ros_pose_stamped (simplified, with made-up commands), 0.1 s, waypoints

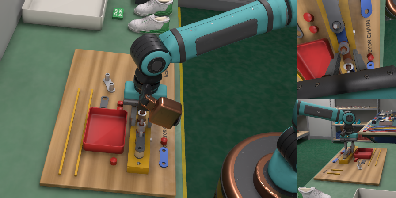R 700 0 53, 0 0 -100, -92 39 0, 34. Camera 1132 929 972, -33 -70 -63, -93 35 10
pose: {position: {x: 0.6996, y: 0.0003, z: 0.0527}, orientation: {x: -0.554, y: 0.832, z: -0.001, w: 0.000}}
gripper: {position: 0.0339}

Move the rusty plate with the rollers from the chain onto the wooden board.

pose: {position: {x: 0.6998, y: 0.0005, z: 0.0549}, orientation: {x: -0.549, y: 0.836, z: 0.002, w: 0.000}}
gripper: {position: 0.0000}
